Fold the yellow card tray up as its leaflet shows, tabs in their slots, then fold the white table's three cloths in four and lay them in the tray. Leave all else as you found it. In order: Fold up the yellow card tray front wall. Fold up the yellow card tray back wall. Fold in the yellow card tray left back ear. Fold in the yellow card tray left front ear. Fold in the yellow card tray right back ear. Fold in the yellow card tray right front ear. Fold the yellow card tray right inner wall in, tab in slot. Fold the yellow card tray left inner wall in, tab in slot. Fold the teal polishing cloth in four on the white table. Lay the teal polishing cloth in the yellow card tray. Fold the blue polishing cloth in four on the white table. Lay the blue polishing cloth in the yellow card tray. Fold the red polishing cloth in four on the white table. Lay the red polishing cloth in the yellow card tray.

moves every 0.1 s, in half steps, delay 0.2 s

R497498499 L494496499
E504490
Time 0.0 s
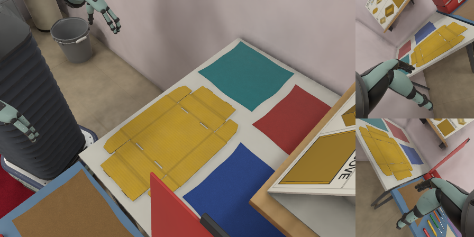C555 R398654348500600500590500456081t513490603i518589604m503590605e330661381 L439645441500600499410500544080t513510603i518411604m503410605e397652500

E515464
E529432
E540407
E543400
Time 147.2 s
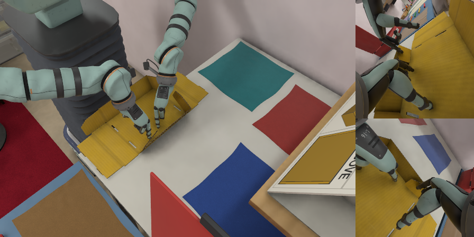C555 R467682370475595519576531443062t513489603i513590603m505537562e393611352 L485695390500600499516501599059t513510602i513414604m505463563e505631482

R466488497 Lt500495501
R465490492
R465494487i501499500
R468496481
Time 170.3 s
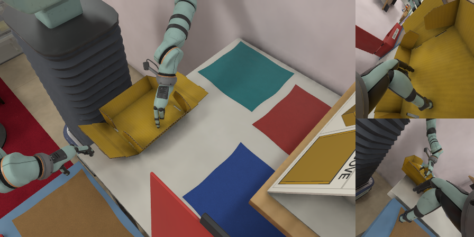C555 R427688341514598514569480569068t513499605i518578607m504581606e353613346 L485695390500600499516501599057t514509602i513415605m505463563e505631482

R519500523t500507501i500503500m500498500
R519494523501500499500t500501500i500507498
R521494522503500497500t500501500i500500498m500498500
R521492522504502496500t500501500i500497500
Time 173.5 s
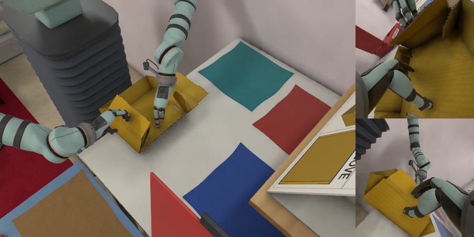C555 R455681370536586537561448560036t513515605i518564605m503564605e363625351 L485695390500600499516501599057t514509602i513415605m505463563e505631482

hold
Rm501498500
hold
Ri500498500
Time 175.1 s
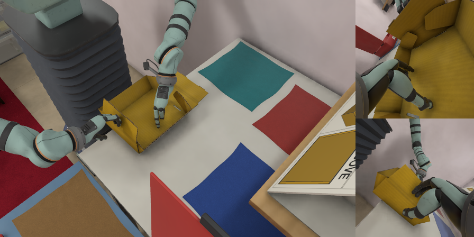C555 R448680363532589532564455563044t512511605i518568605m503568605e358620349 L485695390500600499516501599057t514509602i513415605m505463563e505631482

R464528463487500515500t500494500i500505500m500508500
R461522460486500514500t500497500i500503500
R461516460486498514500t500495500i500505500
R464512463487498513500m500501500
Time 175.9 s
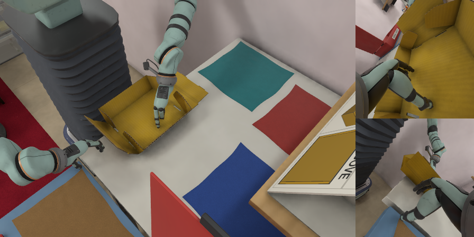C555 R432691346514598515569479569064t512502605i518577606m503578605e356615347 L485695390500600499516501599057t514509602i513415605m505463563e505631482

hold
hold
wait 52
L501500504494492500500
L503488506486484500500
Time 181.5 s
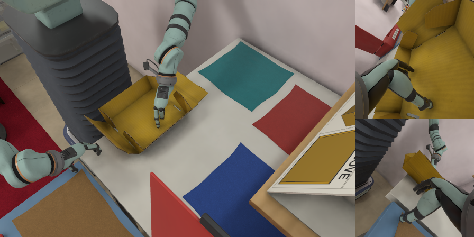C555 R431691345513598514570481569066t512500605i518578606m503578605e356615347 L485695390500600499516501599057t514509602i513415605m505463563e505631482

R500496503 L503476503479482501500
L504468501477482500500t499501501i499491499
L504466501477480500500t497503501i499487498
L503468500479480501500t496503500i499489497
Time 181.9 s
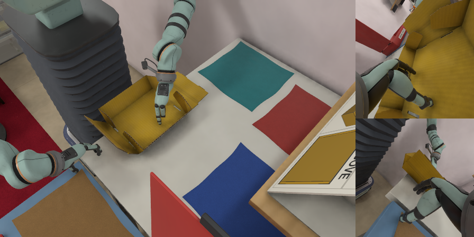C555 R431692345513598514570481569066t512500605i518578606m503578605e355615347 L485693390500599490507510599049t517507603i514425606m505463563e504635487

L506478494482478498500
L509488489486472497500t499501500i500497499
L512492486486470497500
L512492486487470496500i500497499
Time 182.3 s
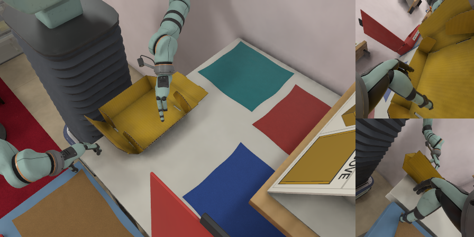C555 R431691345513598514570481569066t512500605i518578606m503578605e355615347 L487687388502597475492525597058t513510603i513414605m505463563e499642494

L509492486487470496500
L509492486486470494500
L512492486486470494500
L510492487487472496500e452522482
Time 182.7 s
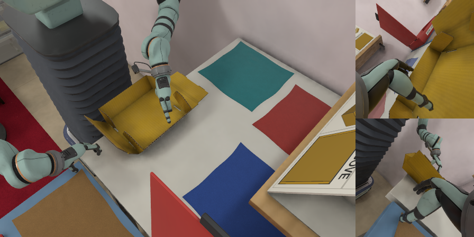C555 R431691345513598514570481569066t512500605i518578606m503578605e355615347 L489685385511594468472534590060t513511603i513411604m505463563e488651493

L504494493493482496500
hold
hold
hold
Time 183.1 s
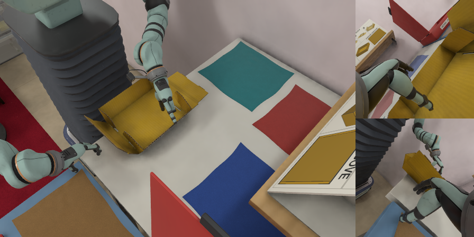C555 R431691345513598514570481569066t512500605i518578606m503578605e356615347 L492684382520591463457542580060t513510603i513411604m505463563e479656491

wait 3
L499496504
hold
L500498503
hold
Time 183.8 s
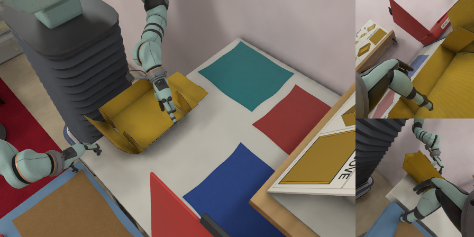C555 R431691345513598514570481569066t512500605i518578606m503578605e356615347 L492684382521591463457542580060t513510603i513411604m505463563e478657491

hold
Li501500500m500500503
Li502500500m499496518
Li504499500m498476536
Li504499500m498456537
Lm499456523
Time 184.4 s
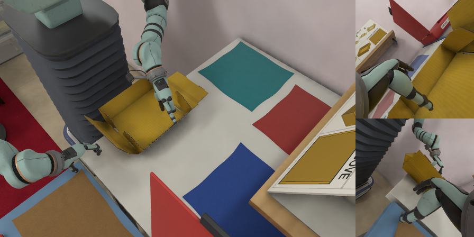C555 R431692345513598514570481569066t512500605i518578606m503578605e356615347 L492684382521591463457542580060t513511603i514412604m505464569e478657491

Lm500468506
Lm500484500
hold
L500498503
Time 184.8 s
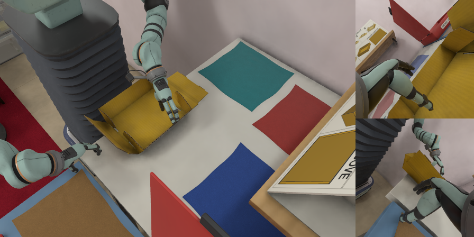C555 R431692345513598514570481569066t512500605i518578606m503578605e356615347 L492684382521591463457542580080t513510603i518411604m503417606e478657491

L500506503
L500514503
L500516503
L500516503
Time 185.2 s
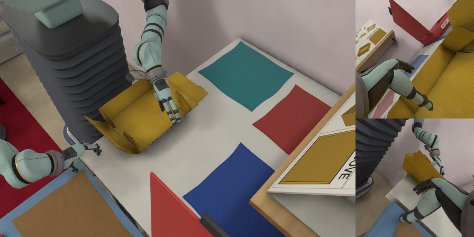C555 R431692345513598514570481569066t512500605i518578606m503578605e356615347 L492685382521591463457542580080t513510603i518411604m503410605e478657491

L500512503
L500506503
L500504503
L500504503
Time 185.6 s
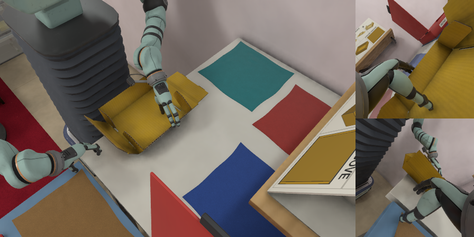C555 R431692345513598514570481569066t512500605i518578606m503578605e356615347 L492689382521591463457542580080t513510603i518410604m503410605e477657491

L500506503i500502501
L500506503i500503501
Li500504502
Li501505502
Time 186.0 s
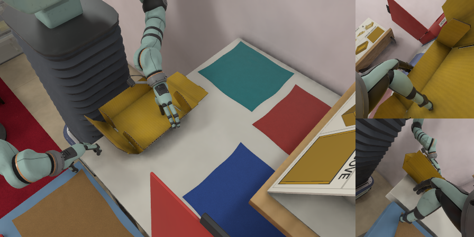C555 R431691345513598514570481569066t512500605i518578606m503578605e356615347 L492690382521591463457542580080t513510603i518408603m503410605e476657491

L501506501500500500500i501506502
Lt500501500
Li500505502
L500506506t500491502i500509503m500504500
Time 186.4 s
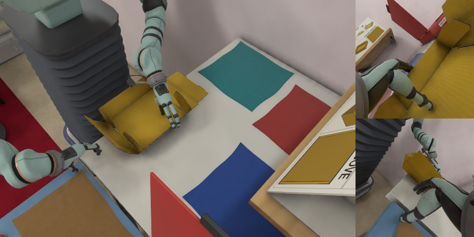C555 R431691345513598514570481569066t512500605i518578606m503578605e356615347 L492690382520591463457542580080t512510603i518408603m503410605e476657491

Lt500482504i500514504m500507501
L500508506t501470503i500522505m500510501
L498508507t501469501i500525505m500510501
Lt501480500i500521503m500509500
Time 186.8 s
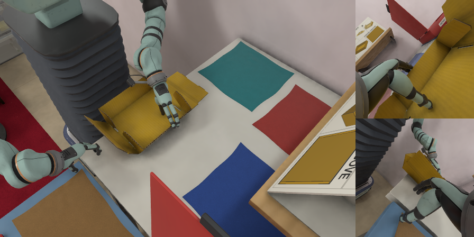C555 R431691345513598514570481569066t512500605i518578606m503578605e356615347 L491690382520591463456542580080t512505605i517409603m503414606e476657491

L497498506t500521498i500490498m500497499
L497498506t499515498i500498497m500506499
L498498507t499507497i500503497m500510499
L498502507t500507496i500504498m500506499
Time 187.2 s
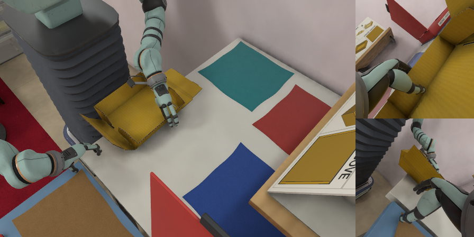C555 R431692345513598514570481569066t512500605i518578606m503578605e356615347 L491691383520591463457542580044t513483607i517429608m503423606e476658492

L500502506t500516497i500492499m500493500
L499500504t500518498
L497500506t499512499i500499500m500499500
L498504507t499514498i501500500m500499500
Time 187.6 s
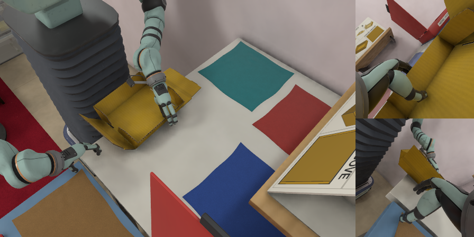C555 R431691345513598514570481569066t512500605i518578606m503578605e356615347 L491691383520591463457542580051t513491604i517427605m503427605e476658492

L498506507t500513498
Li500499500m500499500
Lt500513499
hold
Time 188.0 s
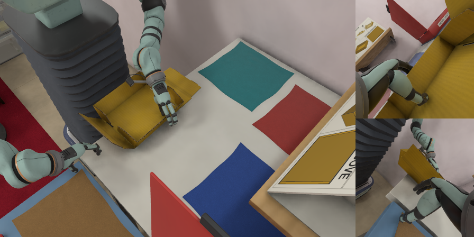C555 R431691345513598514570481569066t512500605i518578606m503578605e356615347 L490691384520591463457542580060t513496603i518423605m503423605e475658493

hold
L501502504t500512498
L503498503t500511498
L504494501t500509498
L506492500
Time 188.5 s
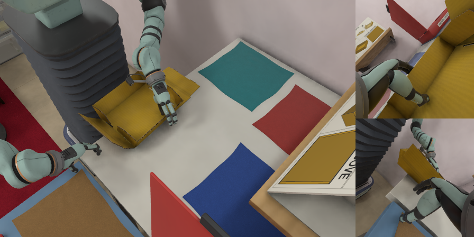C555 R431692345513598514570481569066t512500605i518578606m503578605e356615347 L490691384520591464456541580063t513499603i518423605m503423605e475658493

L507492496500498500500
L509494492501496501500t500498501
L510496490501496501500t500494502
L510498490501496501500t500494502
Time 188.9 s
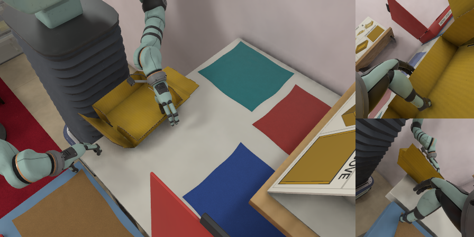C555 R431691345513598514570481569066t512500605i518578606m503578605e356615347 L492690383520591464456541580070t513506602i518423605m503423605e476658492

L511498489501494501500
L511496489501494501500t500498501
L510498490503496500500
L510498490503496500500
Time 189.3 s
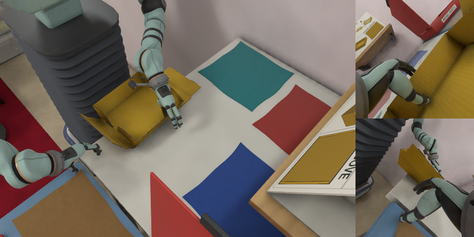C555 R431691345513598514570481569066t512500605i518578606m503578605e356615347 L494690380520592466452539578065t513500604i518423605m503423605e476657488

L513498490501496501500t499499500
L511498492501496501500e507492482
L510498490501494501500e506492480
L511496489501494501500t500499500
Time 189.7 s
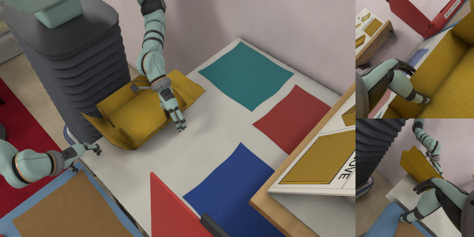C555 R431691345513598514570481569066t512500605i518578606m503578605e356615347 L497690377521593469449537578064t513500604i518423605m503423605e476656484

L510498490503496503500
L510498490503496503500
L513496490503496500500
L511496492503496500500t500499500i500501500
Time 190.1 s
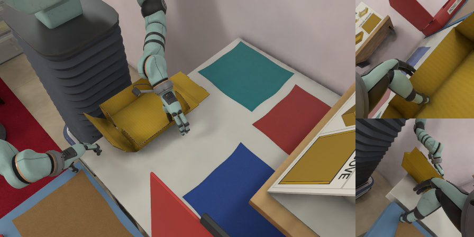C555 R431691345513598514570481569066t512500605i518578606m503578605e355615347 L499691375520594471446535576064t513499604i518423605m503423605e476655480

L507494499506494506500m500501500
L504490507511494511500m501500500
L503488511515494513500t500494501i500504501m500502500e514486486
L503488511515494513500t500498500i500502500m500502500e523480486
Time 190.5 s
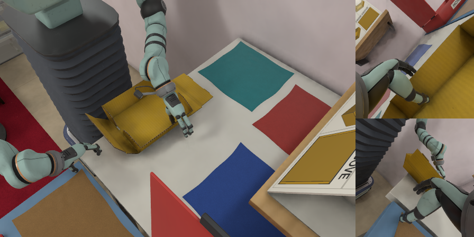C555 R431692345513598514570481569066t512500605i518578606m503578605e355615347 L501690373518595476442530575062t513499604i518424605m503423605e476653477

L504488513514494512500t500492500i500505500m500503500e526478486
L503488511514494512500t500500499i500500499e527478485
L503488511517496512500t500495500i500503500m500503500e526476483
L504488510517496512500t500501500i500499500m500502500e523476481
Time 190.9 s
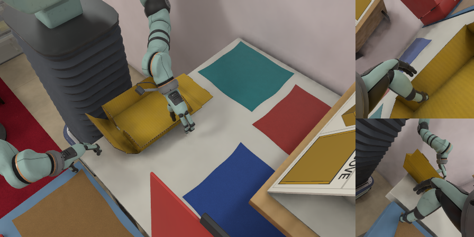C555 R431691345513598514570481569066t512500605i518578606m503578605e356615347 L501688376510599488436516575054t513493605i518428605m503425605e480650474

L504492507517494514500t500501500e513478476
L503496503518494519500t500501500i501500500m500501500
L501496501518494519500i500501500
L500498503520494517500t500499500i500502500m500502500
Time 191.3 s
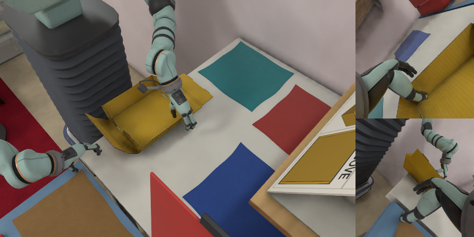C555 R431692345513598514570481569066t512500605i518578606m503578605e355615347 L502687378500600501432499574053t513493605i518427605m504427605e485645470

L501498501520494517500t500494500i500504500
L500498500517496517500t500499500i500501500
L499498501510498510500
hold
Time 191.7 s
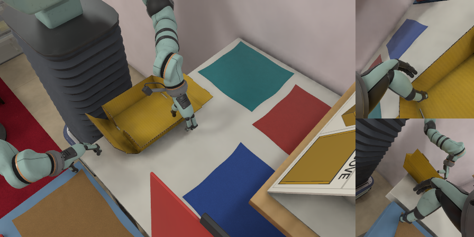C555 R431692345513598514570481569066t512500605i518578606m503578605e355615347 L502688378486598515431479569048t513491605i518430605m504429605e484641463

L501496504
hold
hold
hold
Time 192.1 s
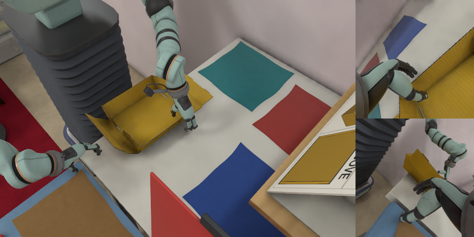C555 R431691345513598514570481569066t512500605i518578606m503578605e355615347 L501688378483597518431475568049t513492605i518430605m504429605e483639460

L499496504t500497500i500502500m500501500
L497496506t501487499i500508499m500505499
L497498506500498500500t500496500i500504500m500505500
Lt500490499i500507500m500505500
L499496504t499500500i500501500m500501500
L497496506t500497500i500503500m500502500
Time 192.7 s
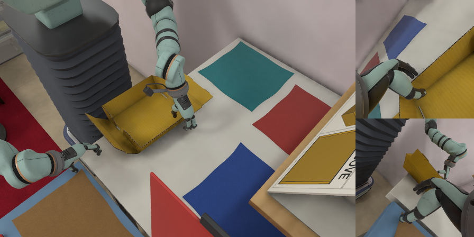C555 R431692345513598514570481569066t512500605i518578606m503578605e355615347 L501688378483597518431475568037t513484604i518435605m504433605e483639461

L498496507500498500500t501485497i500510498m500506499
Lt500500501i500502500m500504500
Lt501488497i500508499m500505499
Lt499503501i500499501m500501500
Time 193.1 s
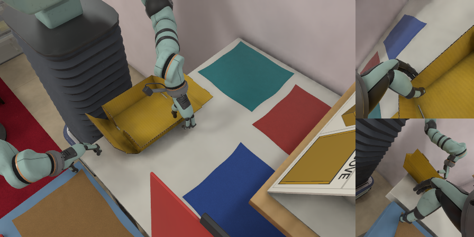C555 R431692345513598514570481569066t512500605i518578606m503578605e355615347 L501688379483597518430475567028t513479604i518440605m504437605e483640461

Lt500499501i500502501m500504501
Lt499501502i500502501
Lt500498500i500504500m500504500
Lt500495500i500506500m500506500
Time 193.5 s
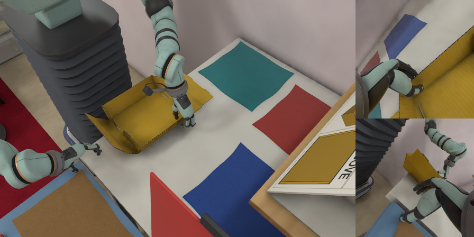C555 R431692345513598514570481569066t512500605i518578606m503578605e355615347 L501688379482597518430475567020t513475604i518443605m504441605e483640461

Lt500495500i500505500m500506500
Li500505500m500505500
Lt500496500i500506500m500506500
Lt500495500i500506500m500506500
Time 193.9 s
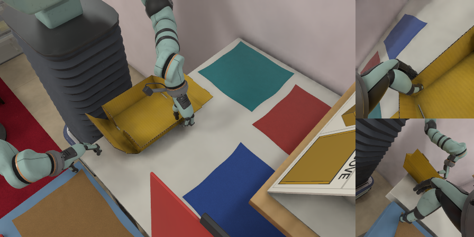C555 R431692345513598514570481569066t512500605i518578606m503578605e355615347 L501688379482597518430475567010t513471605i518449606m504447606e483640461

Lt500495500i500506500m500506500
Lt500495500m500506500
Lt501492497i499506497m500503498
Lt503477488i498516492m500507495
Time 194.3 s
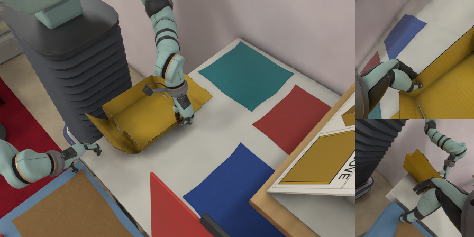C555 R431692345513598514570481569066t512500605i518578606m503578605e355615347 L501688379482597518430475567001t513468605i518455606m504453606e483640461

Lt505465477i498523486m501511492
Lt506463475i497525484m501512492
Lt506464476m500513492
L500496503499498499500m499513493
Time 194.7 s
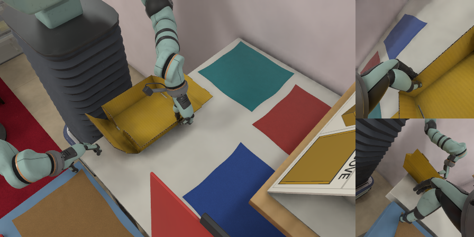C555 R431692345513598514570481569066t512500605i518578606m503578605e355615347 L501688379482597518430475567000t513465604i518457605m505455605e483640461

L500496503499494499500
L501496501500494500500i497525485
L500498500501494499500
L500496500501494499500
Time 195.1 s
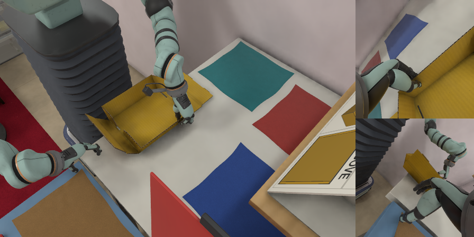C555 R431692345513598514570481569066t512500605i518578606m503578605e355615347 L501688379483597517428476565000t512465604i518457605m502455605e483640461

L501496501501494499500
L500498503497496497500
L497500506494500494500
L496500507493500493500
